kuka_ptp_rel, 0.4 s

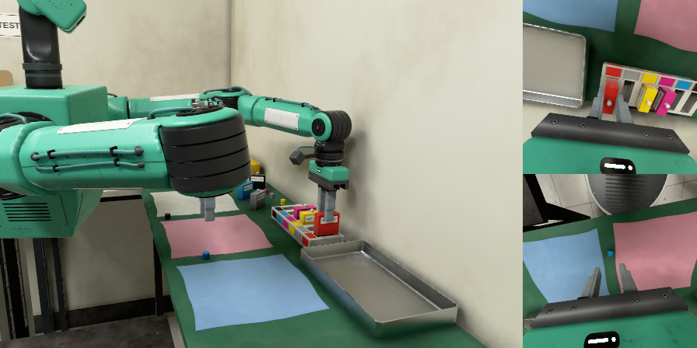R joints 100 36 -90 130 100 -89 81, 400 -100 111, 0 0 -100, -23 97 0, 34. L joints 96 5 -95 64 98 -88 73, 678 -50 84, 0 -2 -100, -23 97 -2, 21. Torso joints 504. Base. Camera 409 -997 428, 12 96 -25, 99 -11 2

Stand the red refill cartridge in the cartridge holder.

L: PTP_REL {A1 -0.96, A2 0.03, A3 -0.27, A4 0.07, A5 -0.72, A6 0.74, A7 0.03}
L: GRIP(16.5)
